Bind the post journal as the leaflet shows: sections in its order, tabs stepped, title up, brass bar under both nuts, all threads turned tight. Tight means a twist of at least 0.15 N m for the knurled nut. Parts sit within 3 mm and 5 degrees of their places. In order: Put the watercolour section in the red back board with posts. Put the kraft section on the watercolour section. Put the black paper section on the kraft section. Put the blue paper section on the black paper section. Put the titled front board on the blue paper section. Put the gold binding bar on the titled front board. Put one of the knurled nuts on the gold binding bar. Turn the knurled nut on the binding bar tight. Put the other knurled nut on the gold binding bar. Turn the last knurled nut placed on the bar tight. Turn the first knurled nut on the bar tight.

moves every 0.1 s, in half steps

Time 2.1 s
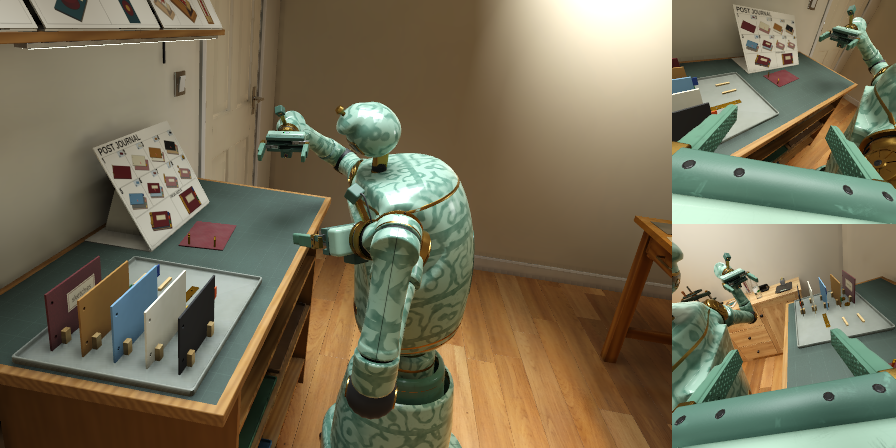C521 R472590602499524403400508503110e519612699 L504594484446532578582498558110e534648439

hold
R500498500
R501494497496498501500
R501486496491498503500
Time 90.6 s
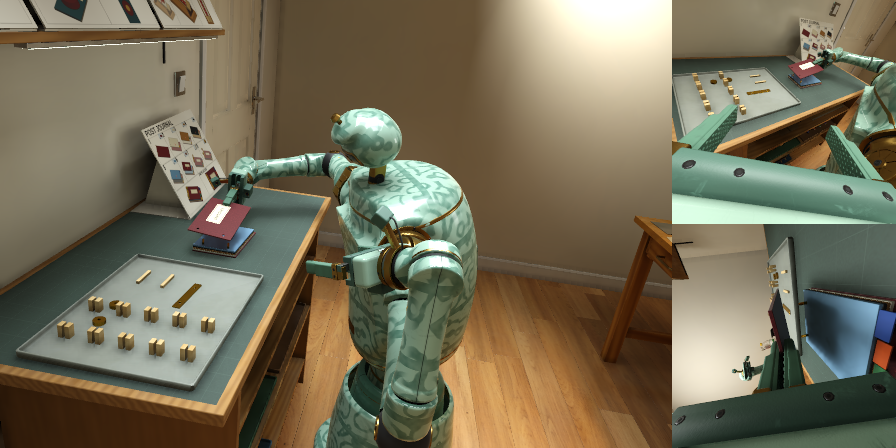C521 R435631604489522403496597523003e510610675 L511593457437532570574498567110e546648416

R514520529501502483500
hold
hold
hold
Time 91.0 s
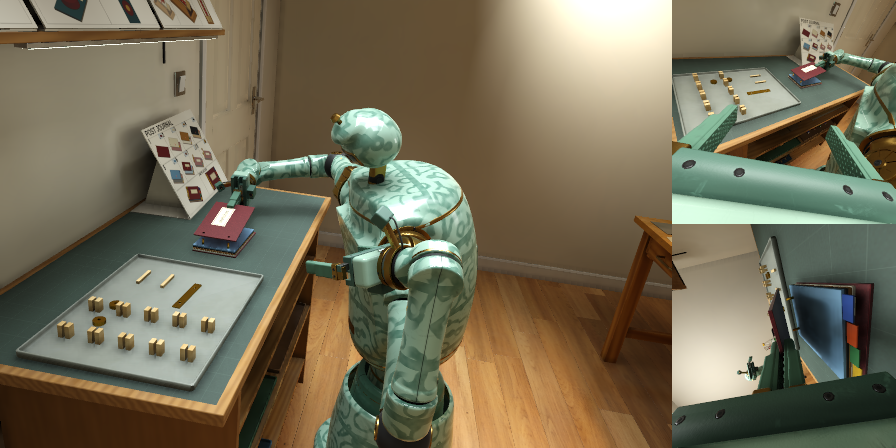C521 R436633607490524403503597524003e512610676 L511593457437532570574498567110e546648416

R500502500
R502506499
R504508499
R502510499
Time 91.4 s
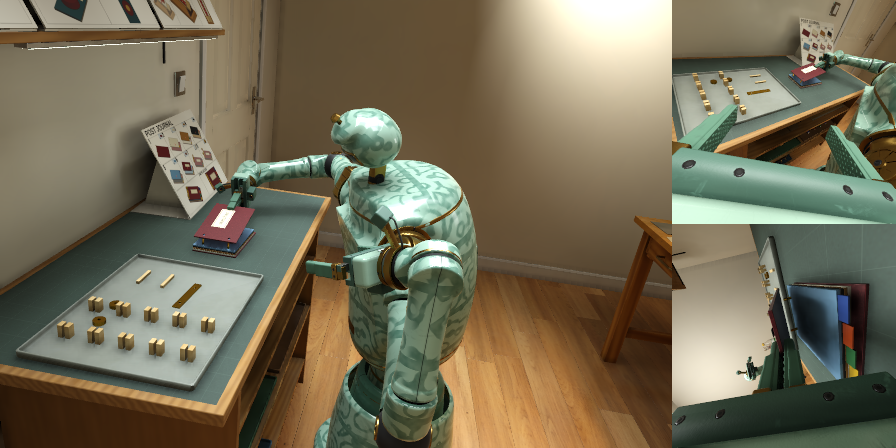C521 R437635607490524403503597523003e512610676 L511593457437532570574498567110e546648416

R502510499
R500510500
R501508496
R500508494
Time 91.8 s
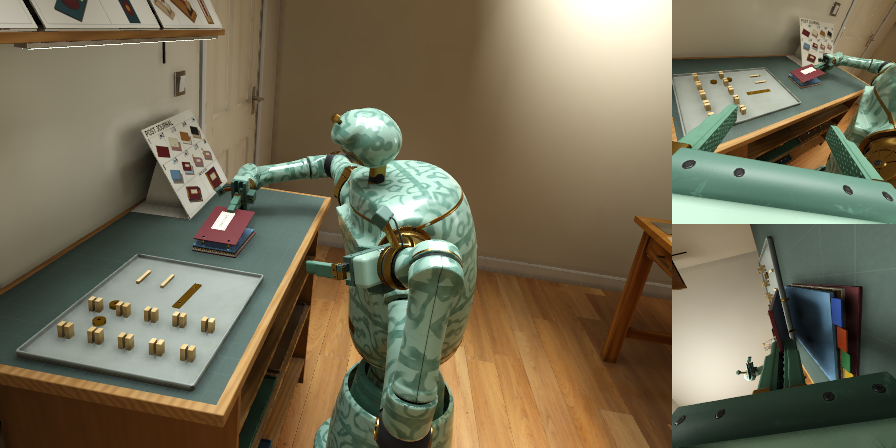C521 R437637607490522403503597522003e511610676 L511593457436532570574498567110e546648416

R499506492
R500504494
R499504498
R501506504
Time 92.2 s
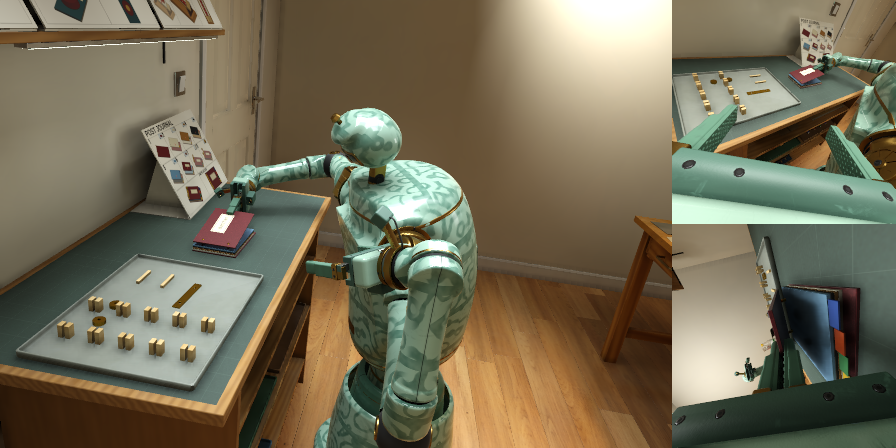C521 R436638606490524403503597523003e511610676 L511593457437532570574498567110e546648416

R501506504
R501506502
hold
R501502502502500499500
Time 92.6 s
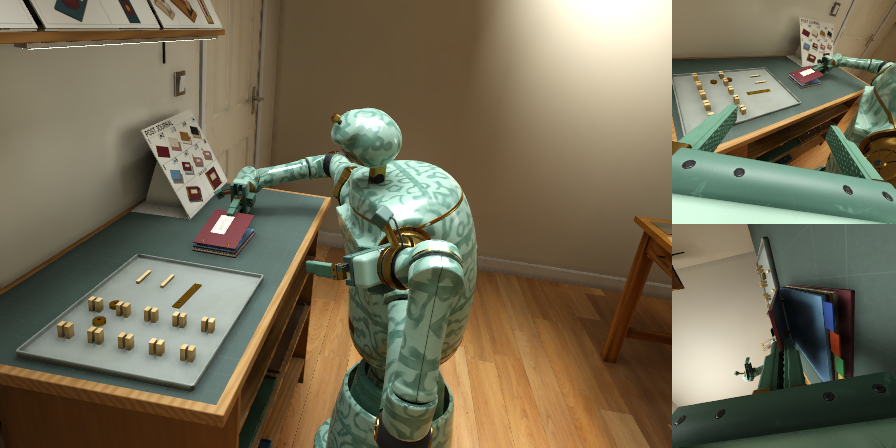C521 R436639606490523403503597523003e510610675 L511593457436532570574498567110e546648416

hold
hold
R500500500502500499527
hold
hold
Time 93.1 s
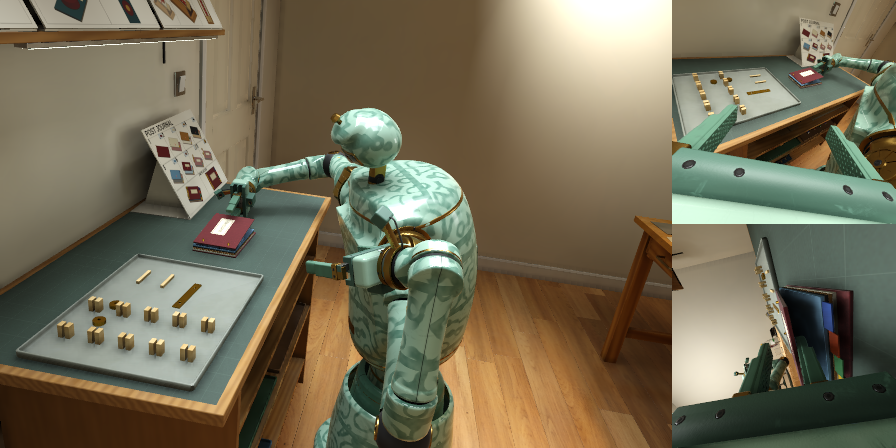C521 R436639606490524403503597523030e510610675 L511594457437532570574498567110e546648416

hold
R503498503
R504498518
R506496536
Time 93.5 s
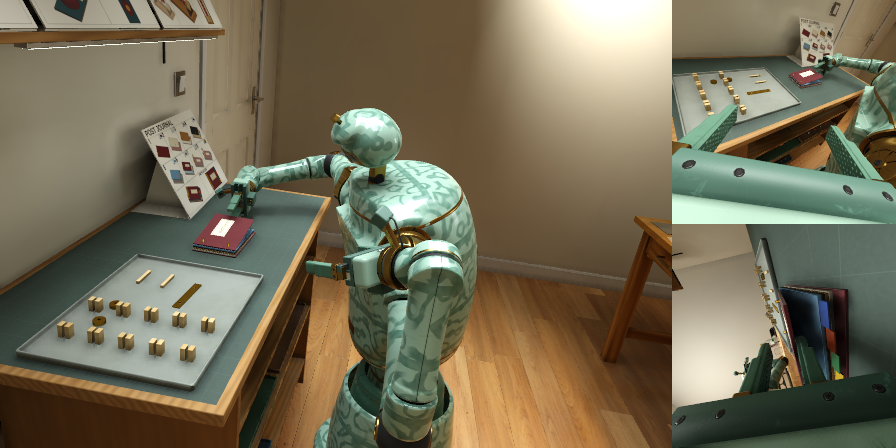C521 R437639609490524403503597524030e511610676 L511594457437532570574498567110e546648416

R508488544
R508482544
R505486528
R503494509
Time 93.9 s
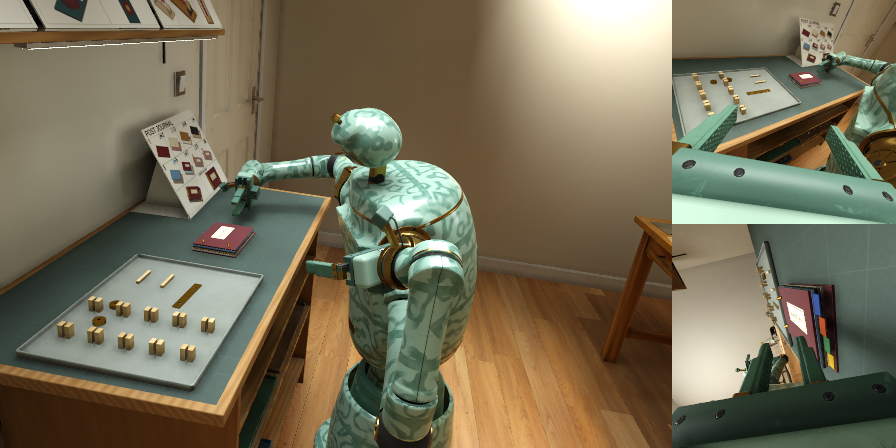C521 R438636616490524403503597524030e514611676 L511593457436532570574498567110e546648416

hold
hold
R500498500
R502488499e498472501 L504490501e529490499
R502470499e496438501 L504472501e558472497
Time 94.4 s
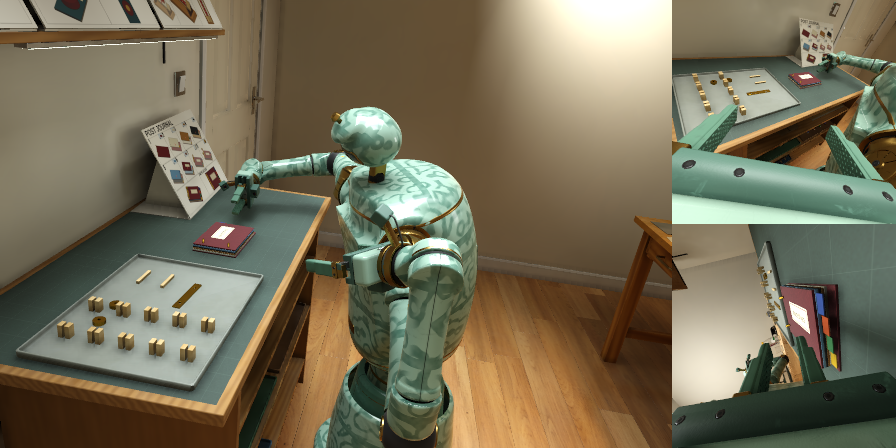C521 R438634616490524403503597524030e514609676 L511592457437532570574498567110e548648416

R506456498e494424502 L507456502499500503500e565454497
R504450499e496430501 L504450501e558446497
R500454500500500500500e496438499 L500450500e550446498
R498462501e494444500 L497458499502500499500e545452502
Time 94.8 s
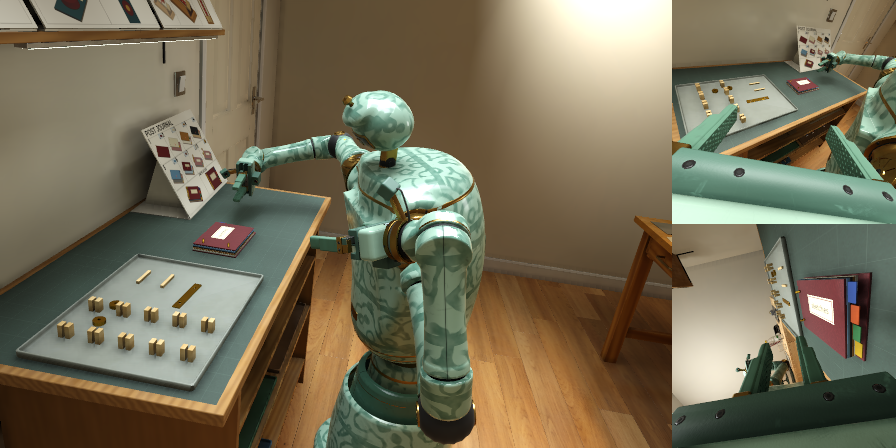C521 R438624616490524403503597524030e513593676 L512581457436532570574499567110e561636415

R498476501e491456499 L497474499e540466507
R499494498e493476498 L497492499e528484508
hold
hold
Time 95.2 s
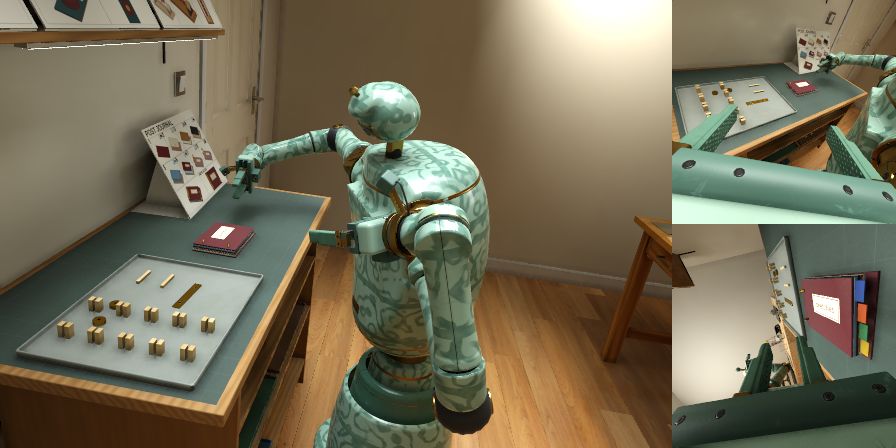C521 R438622616490524403503597524030e512587676 L511580457437531571574498567110e567632417

hold
hold
R479478501508502506470 L481510487502486493460
R453458497519504513500 L459524474504470486460
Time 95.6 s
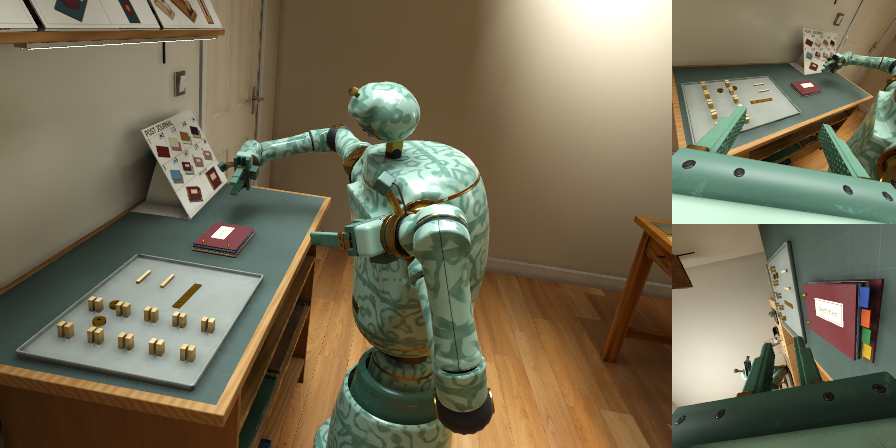C521 R435619616489528405500596528010e512588676 L508581455433533566569495572074e567632417

R430456494527504516500 L447532467505466484460
R418464494530504520500 L440536465505466484472
R411470494530506521500 L430540462504468482500
R411470494530506521500 L423542458506468479500
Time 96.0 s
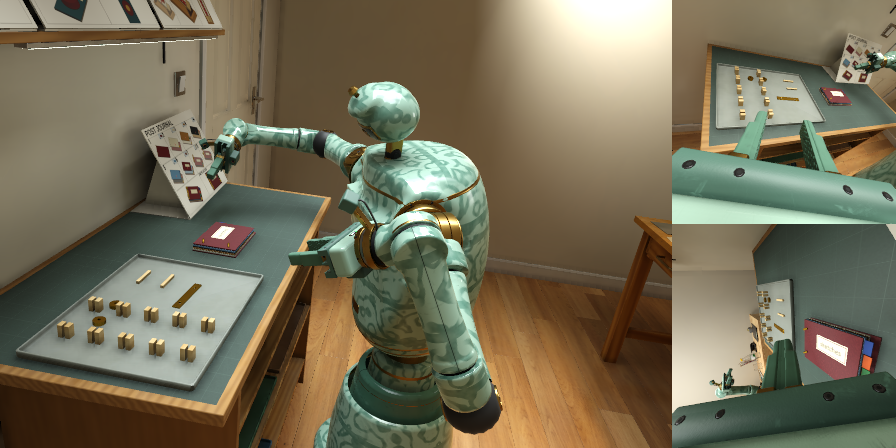C521 R417612614480546413488587548000e501592673 L494590447424541550548484586042e571631417

R420472493529508522500 L418542456506468479500
R428474493529508524500 L416540457504468480500
R440476497529510524500 L416532457504466482500
R453480499529510524500 L417526454503464484500
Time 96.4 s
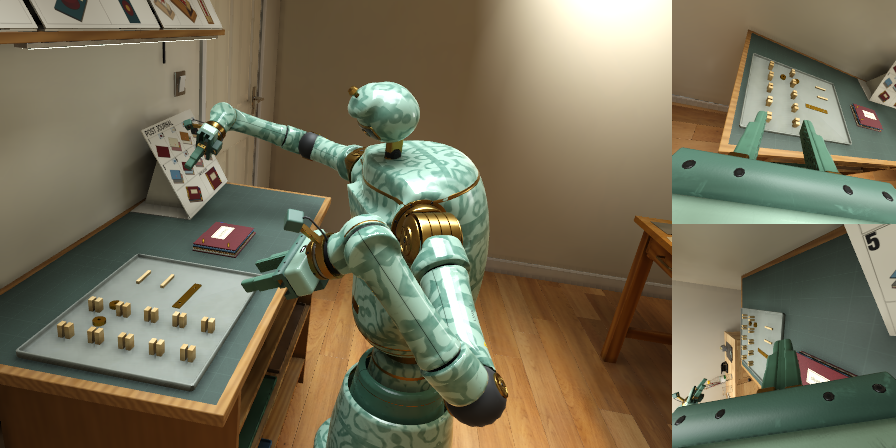C521 R402606613466558426477571566000e490594667 L475598438421551533523475594042e570623412

R465486501529510524500 L421520455502464489500e475452477
R473488503527512525500 L426514455503462491500e473446477
R479490505527512525500 L436510460503462491500e478438478
R485490507527512525500 L450508464501462491500e481434481
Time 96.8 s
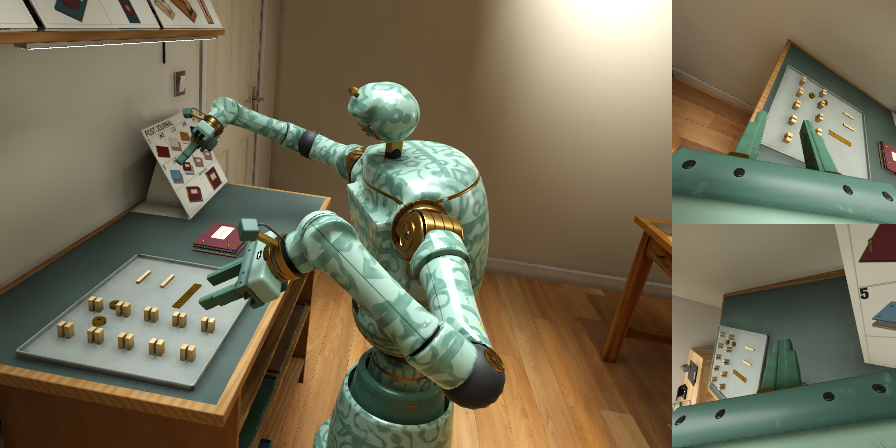C521 R397604614452564440473554580000e489593666 L462602429419557515499473596042e565611407

R487490506525512525500 L466508467501462491500e485440486
R490492508525512525500 L477510470501462491500e482458491
R490492508525512525500 L485512473501462491500e471482495
R490492508525512523500 L490514476501464491500
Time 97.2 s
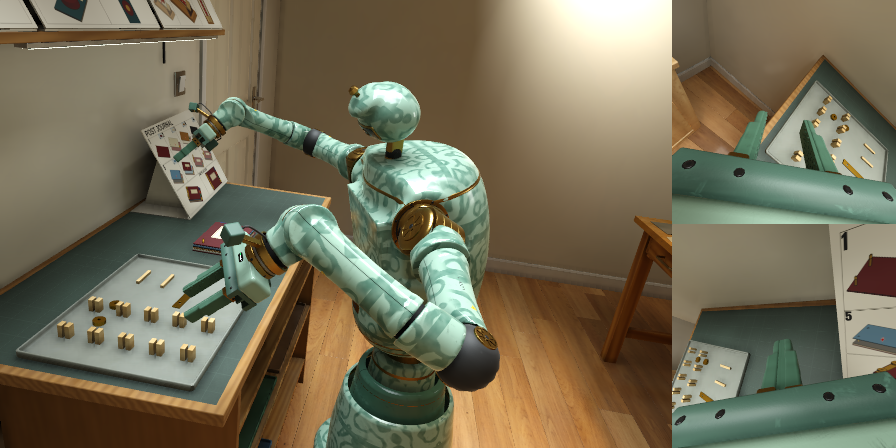C521 R394603615433562460472529592000e491592668 L456605422423564491467473590042e560602405

R488490508527512523500 L493514479501464491500
R488486508527512525500 L496514480499462492500
R483484506527510525500 L501516483501464491500
R479484505524510521500 L501518483501464489500
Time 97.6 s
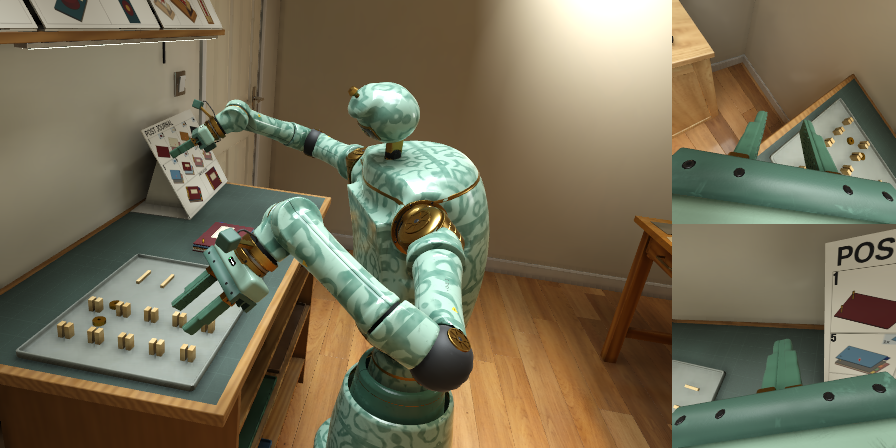C521 R391600617421556476476508597000e491592668 L455608418431568474445475579042e551603405

R485488501515506512500 L501520483501464489500e466482501
R496496499506502504500 L501520485502464489500e476456498
L506518485502464489500e482440496
L508518485501464489500e480438498
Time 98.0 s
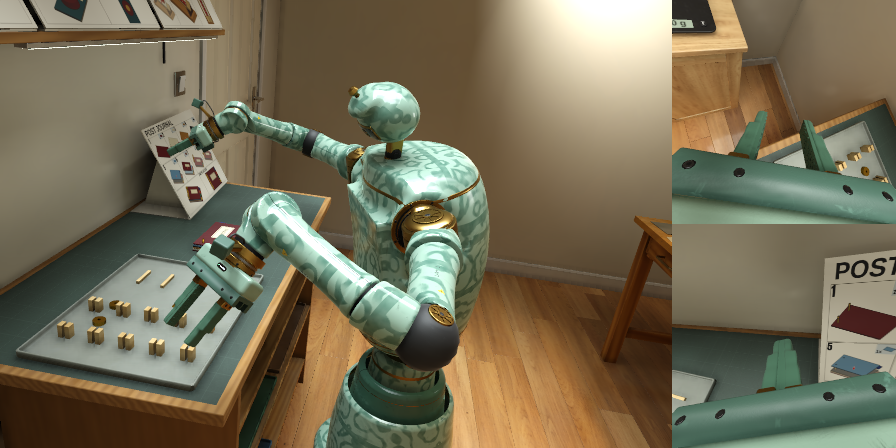C521 R389599617417553482479500598000e490592667 L455612415447573458423479561042e544595405

L508520485502464489500e474442505
L506520485502466489500e471450508
L506520485502466489500e467462509
Re503496501 L506520485502464489500e460466513
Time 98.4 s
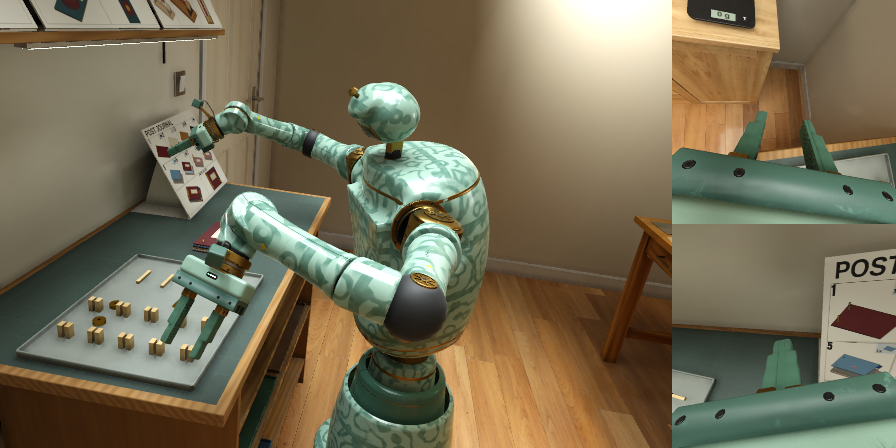C521 R389599617417553482479500598000e490592667 L457617411468578446407486534042e538585406

L504520488502464489500e459472516
L504518488502466489500e461480515
L502520489502466489500e458478518
L498522488502464489500e460474520
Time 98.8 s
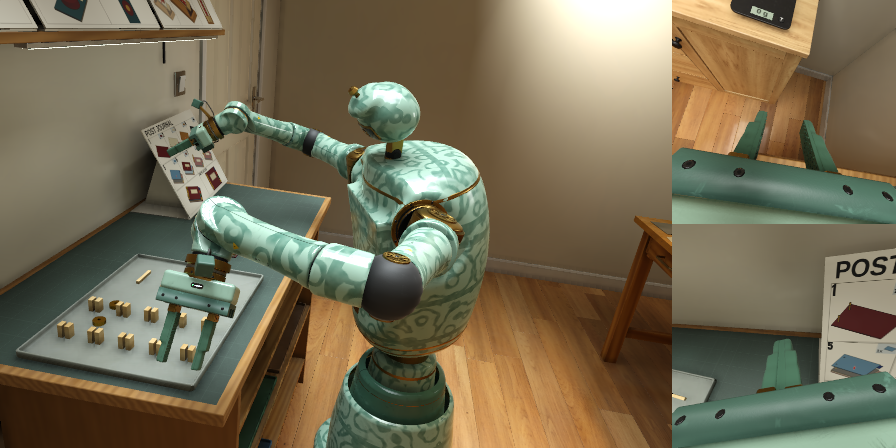C521 R389599617417553482479500598000e490591667 L457622408490581442401494508042e530579410

L496520487502464489500e457476523
L494518487503468491500e456478525
L495510491503480495500e474482517
Le490492508
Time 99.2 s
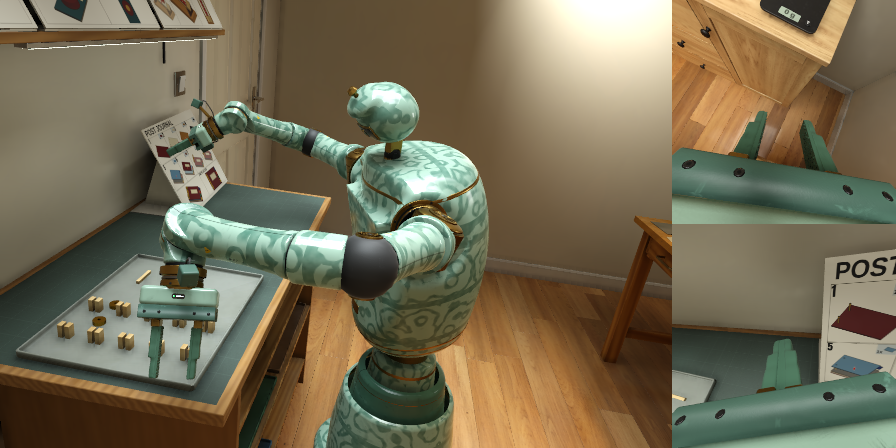C521 R388599617417553482479500598000e490591667 L456625405506582443401499488042e521575414

hold
hold
hold
hold
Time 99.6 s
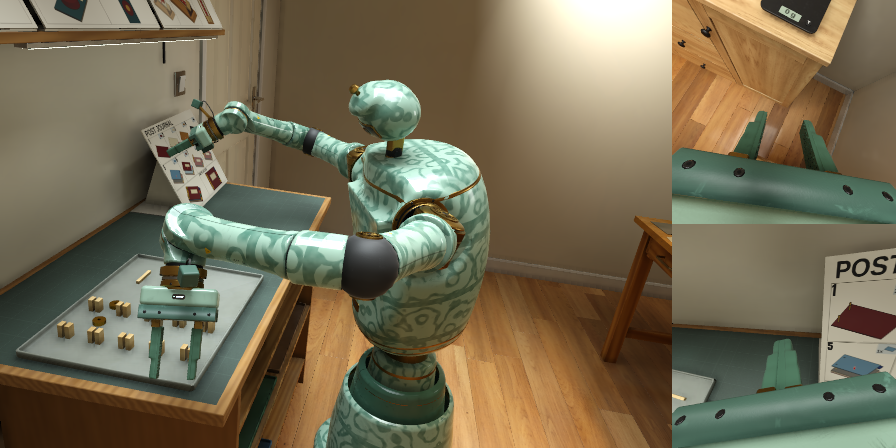C521 R388599617417553482479500598000e490591667 L456625405506582443401500488042e521575415

B500498499
B498493496
B496485492
B494476487
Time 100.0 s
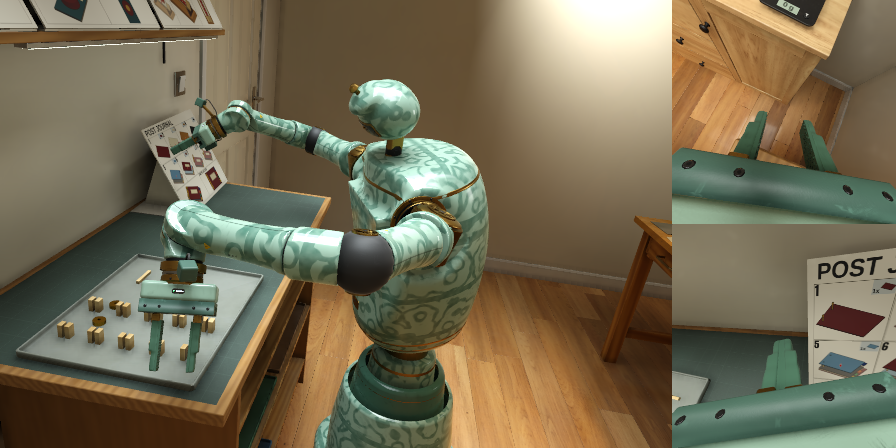C521 R390599624417553484481500598000e492591672 L454625412505582443400499490042e520575419

B492469483
B490463479
L501498502 B488458476
B487453474
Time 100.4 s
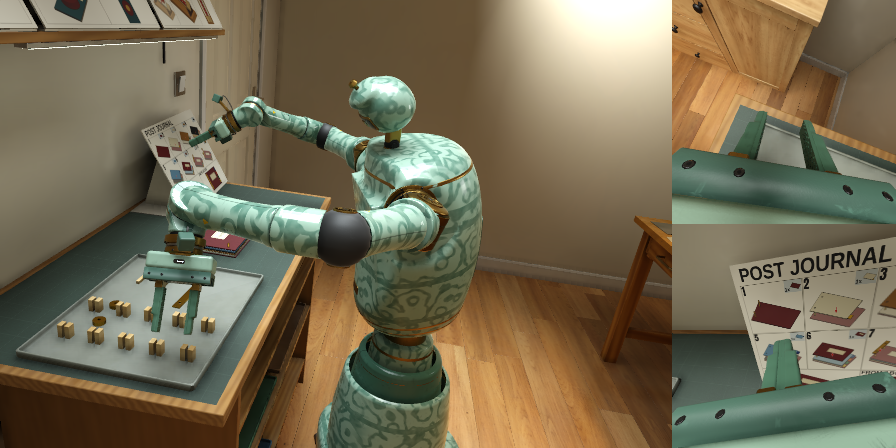C521 R396599654416553489487500599000e501591692 L446625438501582443400499497042e513575438

B486449472
B486447471
B485447470
B485448470
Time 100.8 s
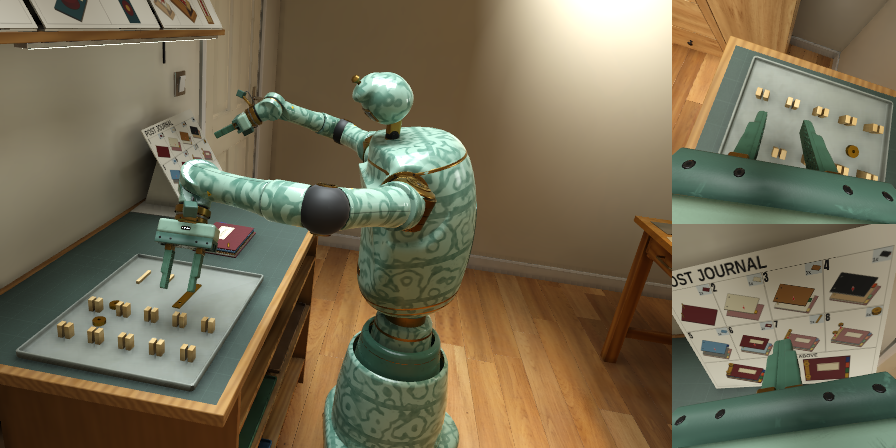C521 R408599693415553497496500600000e515591721 L438625473496582443400499506042e505575467

B486450472
B487453474
B489457476
B490462479
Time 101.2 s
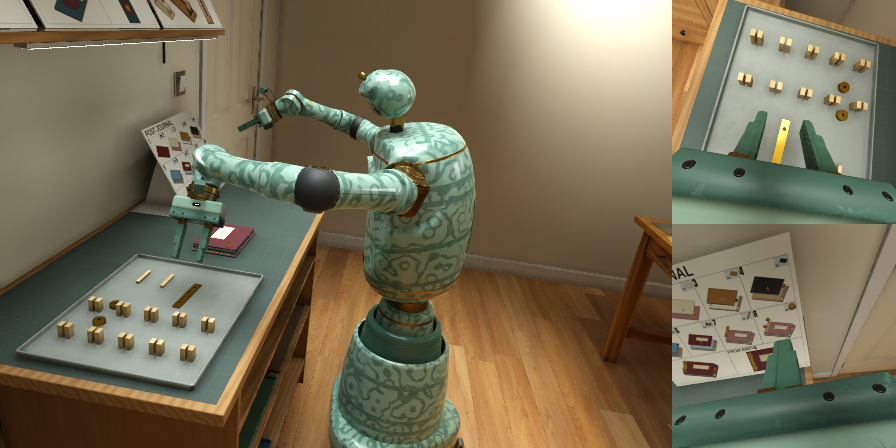C521 R421599726415553503504500600000e530591746 L434625504492582443401499513042e500575494

B492469483
B494477488
B496485492
B498493496
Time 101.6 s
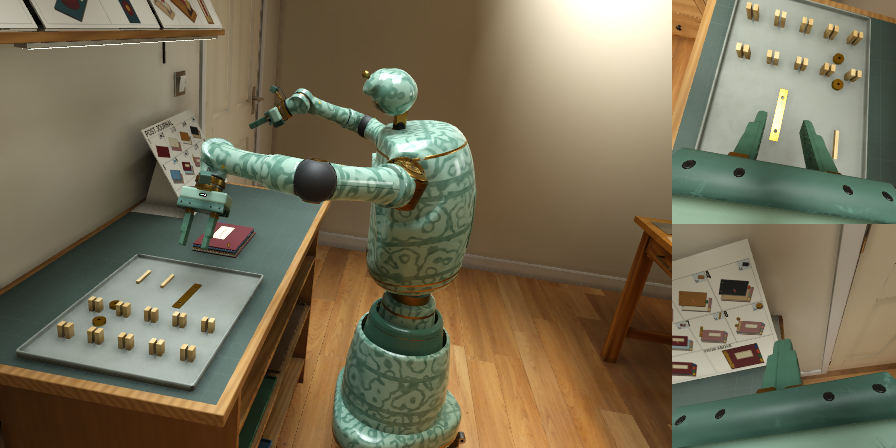C521 R427599739415553506507500600000e539591759 L433625517490582443401499517042e498575508

hold
hold
hold
hold
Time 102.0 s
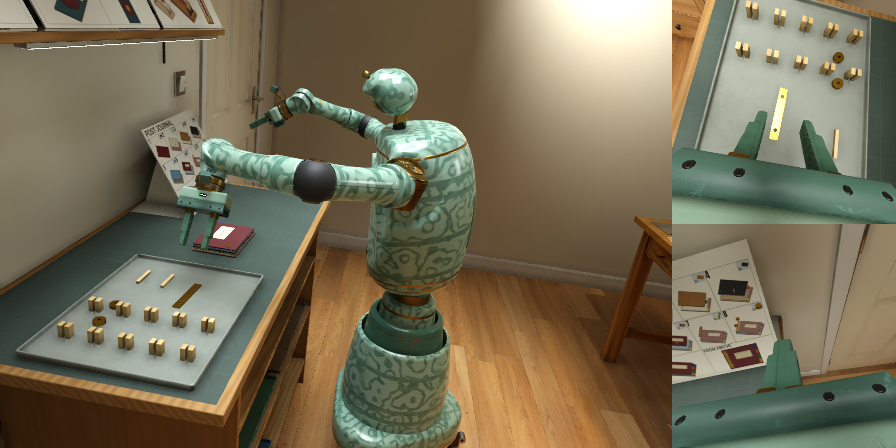C521 R428599740415553506507500600000e539591759 L433625518490582444401499517042e498575508

hold
hold
R463518504
R425536510
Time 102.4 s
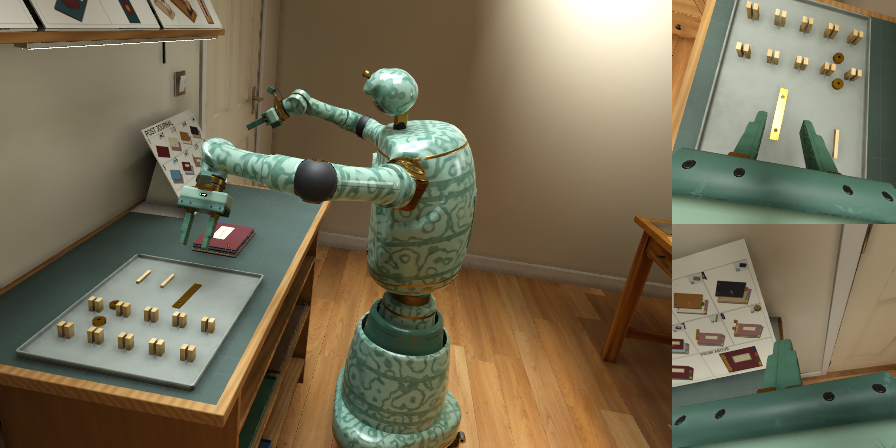C521 R422601740415553506507500600000e537591758 L433625518490582444401499517042e498575508

R408544510
R410542509
R415542510
R418542508501498502500
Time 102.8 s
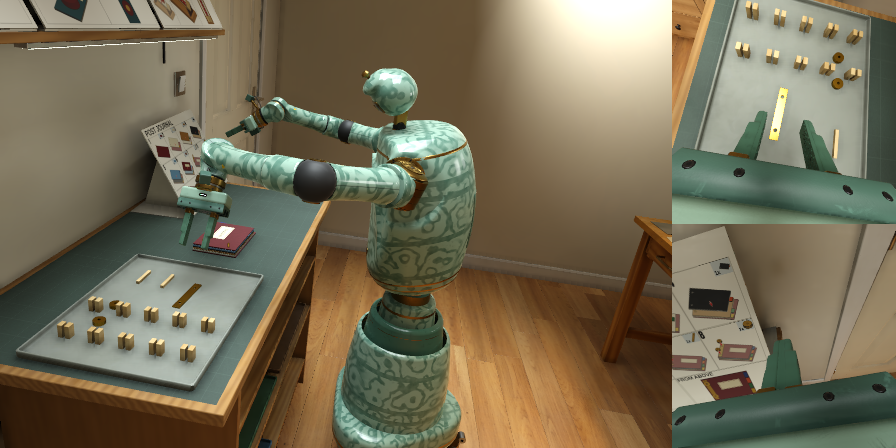C521 R403611742416553505507500600000e521596751 L433625518490582444401499517042e498575508

R422542507
R426540506
R433538501
R439536500
